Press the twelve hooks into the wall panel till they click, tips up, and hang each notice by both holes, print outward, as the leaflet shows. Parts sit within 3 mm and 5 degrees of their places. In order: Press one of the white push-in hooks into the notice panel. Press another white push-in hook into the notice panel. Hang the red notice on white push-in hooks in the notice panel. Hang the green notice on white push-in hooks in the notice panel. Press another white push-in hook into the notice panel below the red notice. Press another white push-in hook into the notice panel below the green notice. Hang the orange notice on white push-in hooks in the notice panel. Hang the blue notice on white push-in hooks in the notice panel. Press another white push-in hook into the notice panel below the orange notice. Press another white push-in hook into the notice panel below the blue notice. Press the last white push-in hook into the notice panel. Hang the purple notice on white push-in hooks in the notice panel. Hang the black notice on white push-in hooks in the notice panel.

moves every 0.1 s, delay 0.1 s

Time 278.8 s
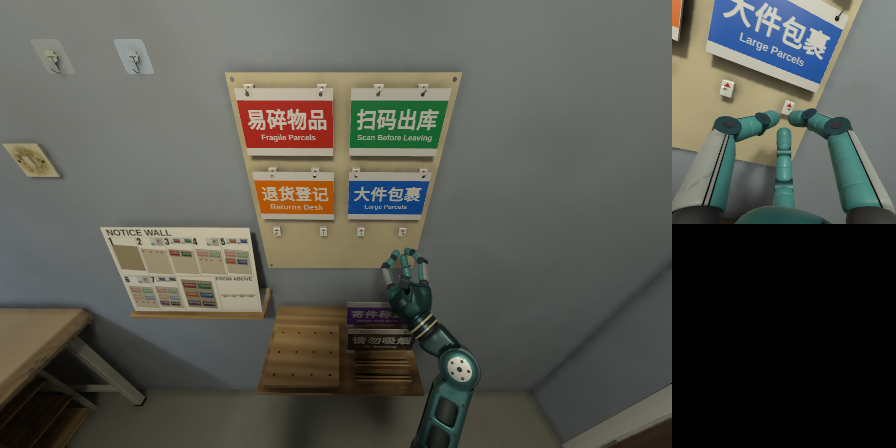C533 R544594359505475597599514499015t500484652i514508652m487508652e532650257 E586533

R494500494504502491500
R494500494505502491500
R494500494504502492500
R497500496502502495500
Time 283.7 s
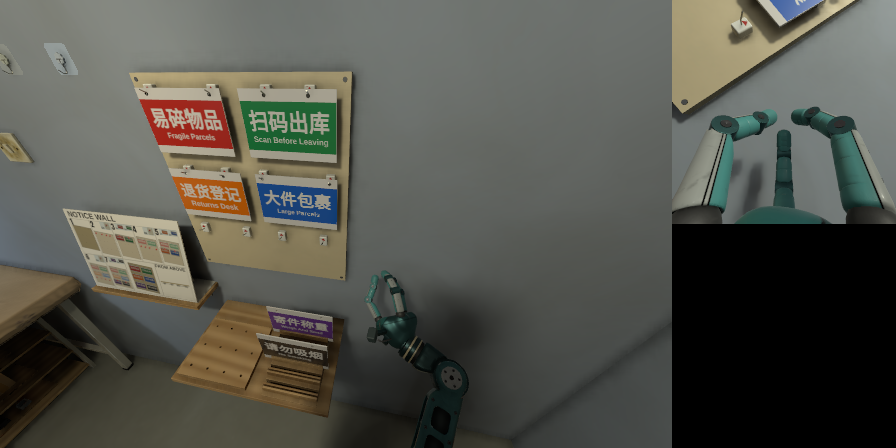C533 R533610354477448582590456497021t500482652i516509652m484509652e530652252 E586533

R495513500505498492500
R495513499505498491500
R496513499505498491500
R496513499505497491500
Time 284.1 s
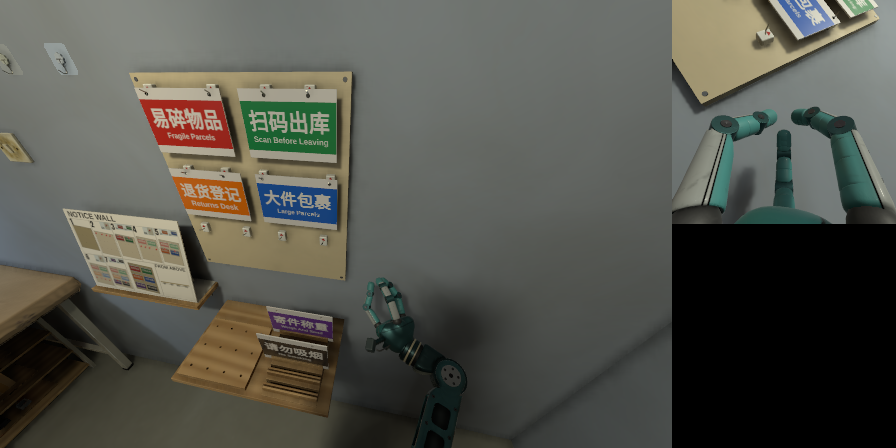C533 R530616354467445577583445496021t500482652i516509652m484509652e530651253 E586533

R496513500505497491500
R495513499505498492500
R495513499505498492500
R495513499505497491500
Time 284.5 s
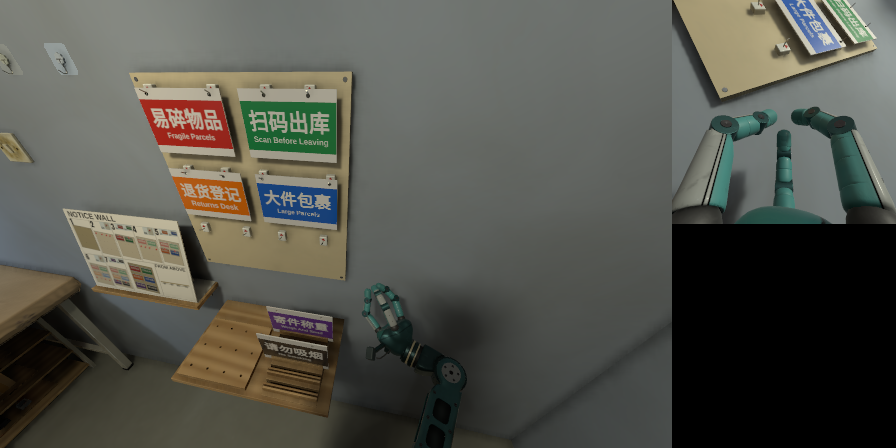C533 R528621353457444571576435494021t500482652i516509652m484509652e532650255 E586533

R496513499505497491500
R496513499505498491500
R496513499505498492500
R496513499505497492500
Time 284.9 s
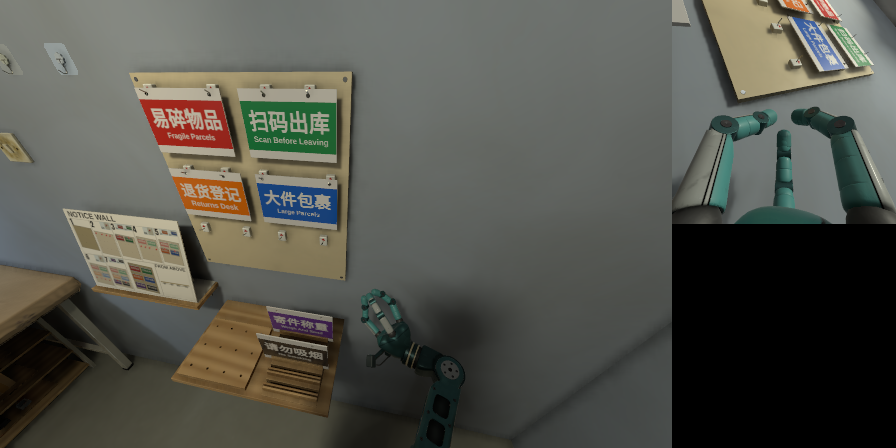C533 R526627353447445564567426491021t500482652i516509652m484509652e533649258 E586533

R496512498505497491500
R496513498505498491500
R497513499505498492500
R496513499505497492500
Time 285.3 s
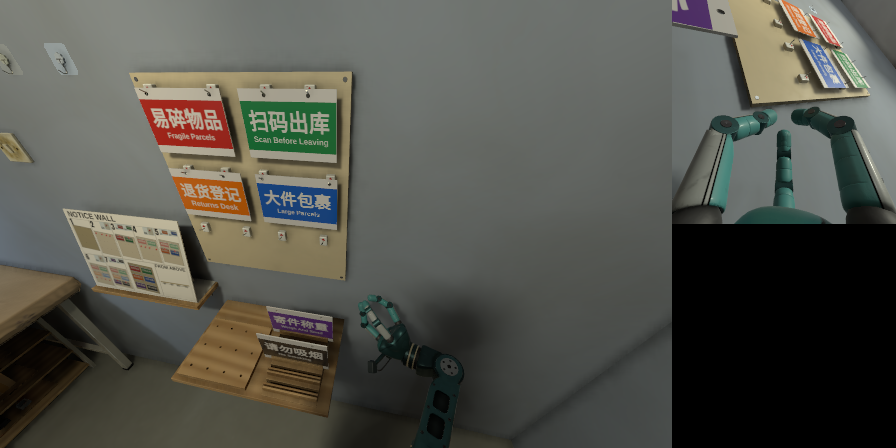C533 R524633352438447558557419487021t500482652i516509652m484509652e535648260 E586533

R496513499505497491500
R496513499505497491500
R497512499506497492500
R497513498506497492500
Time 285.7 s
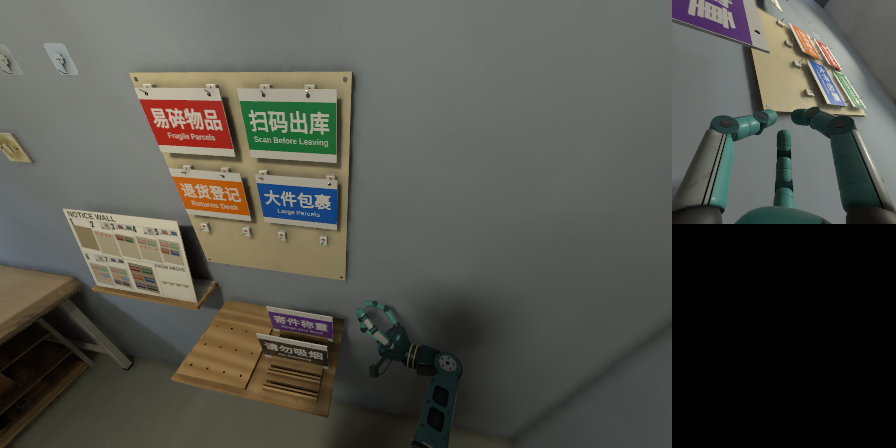C533 R522639351429451550547414482021t500482652i516509652m484509652e537647263 E586533

R496513498505497491500
R496513499505497491500
R497513499505497492500
R497513499505497492500
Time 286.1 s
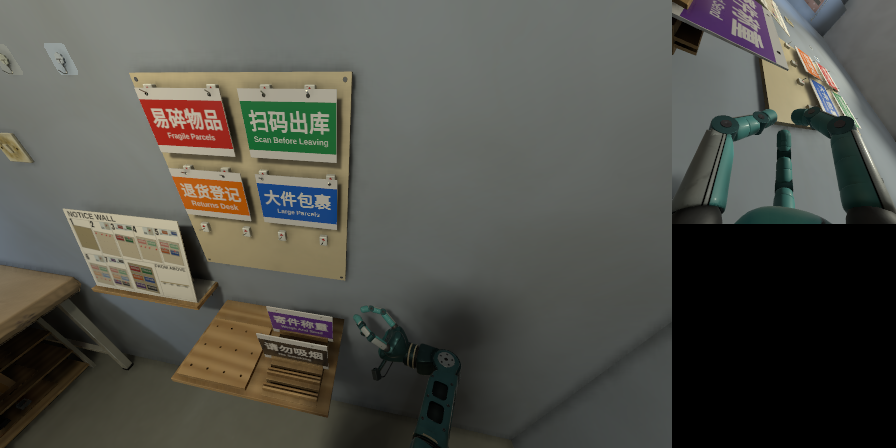C533 R520645350421456543537410477021t500482652i516509652m484509652e538645266 E586533

R496513499505497491500
R496513499505497491500
R496513499505497492500
R496512499506497492500
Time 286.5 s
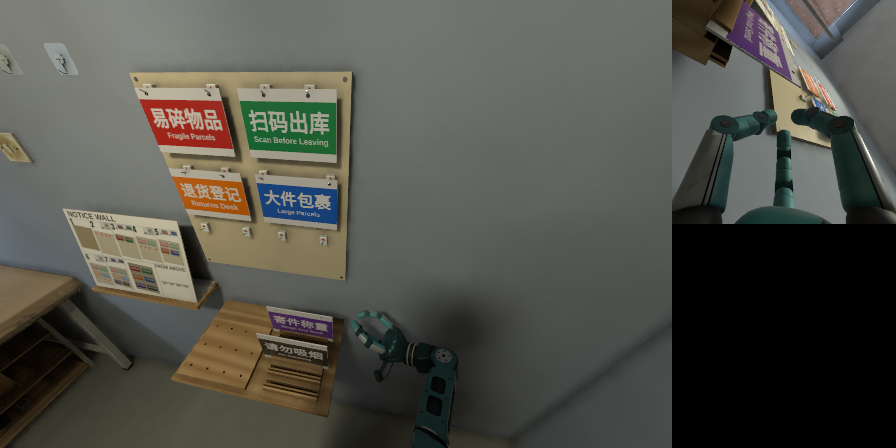C533 R518651349414464535527408471021t500482652i516509652m484509652e539643268 E586533

R496513499506497491500
R496513500505497492500
R495513500505496492500
R494513499506496491500
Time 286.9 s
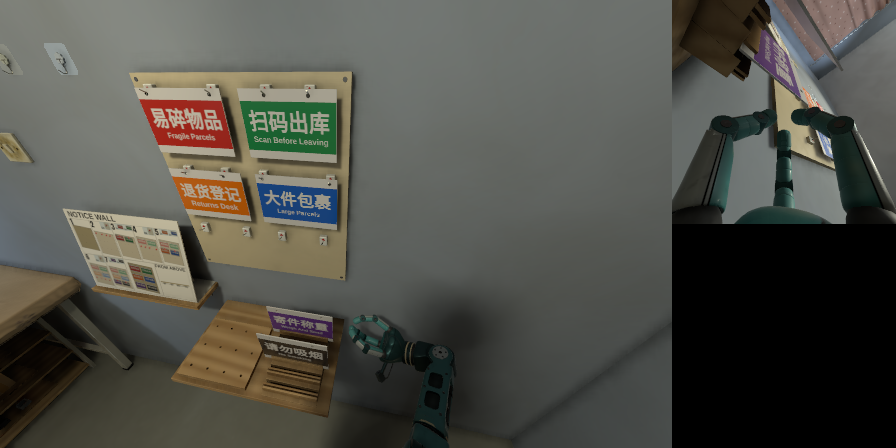C533 R516657349408472528517408464021t500482652i516509652m484509652e540642271 E586533

R490517500507496489500
R486518501508495488500
R482510503505496492500
R480502503
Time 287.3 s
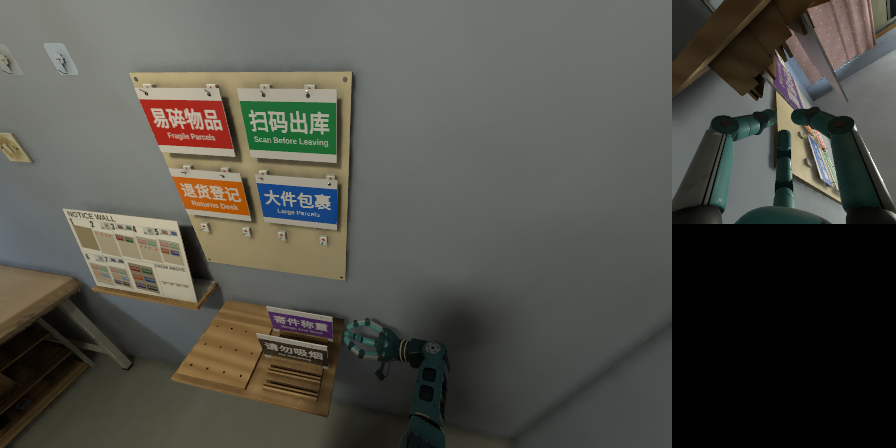C533 R512664349403484519506411455021t500482652i516509652m484509652e539640273 E586533

R487499502
R495499500500501500500
hold
hold
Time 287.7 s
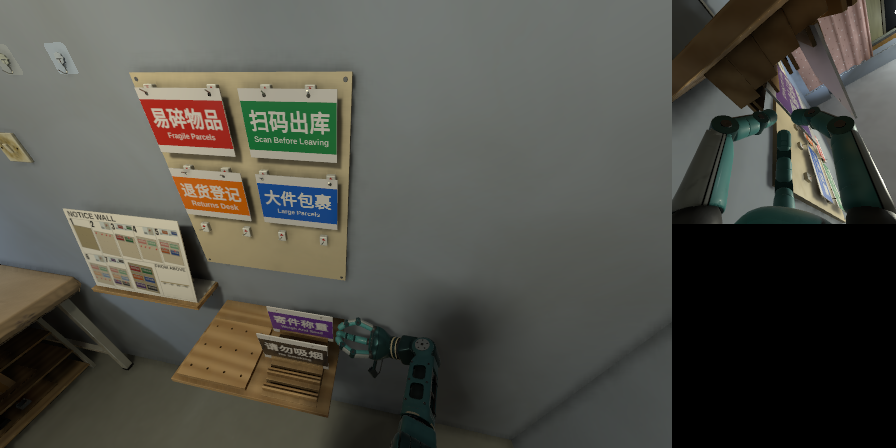C533 R506665349403486518504412453021t500482652i516509652m484509652e536642273 E586533

hold
hold
R493500500506500499500
R487500500511500498500
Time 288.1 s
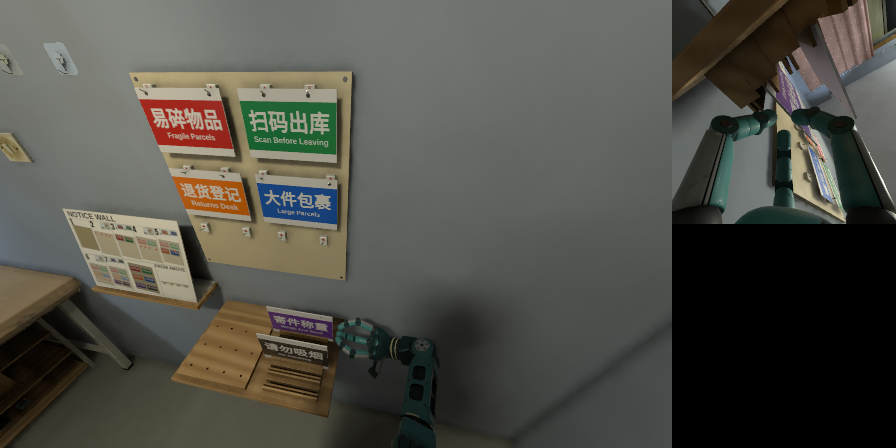C533 R506665349403486518504412452021t500482652i516509652m484509652e536642272 E586533

R485499500508499498500
R488498502502500499500
R491499502496500501500
R492500502493500502500
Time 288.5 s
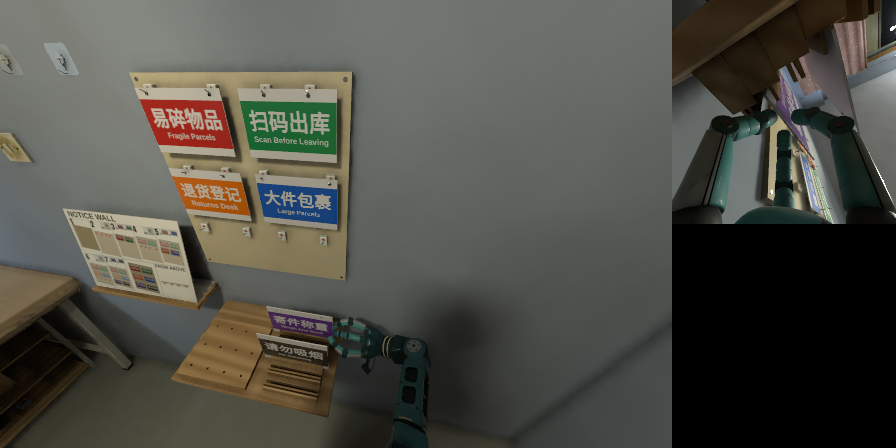C533 R500664350402487516502416445021t500482652i516509652m484509652e533644271 E586533

R495500501
R498499500
hold
R499500500
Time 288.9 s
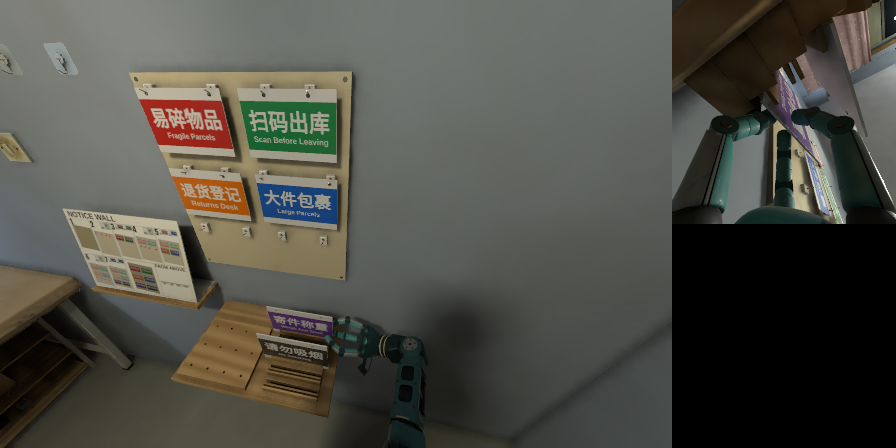C533 R498664350402486517504414450021t500482652i516509652m484509652e532644271 E586533

Rt500502500i498499500m502499500
Rt500504500i496498500m504498500
Rt500504500
Rt500504500i496498500m504498500
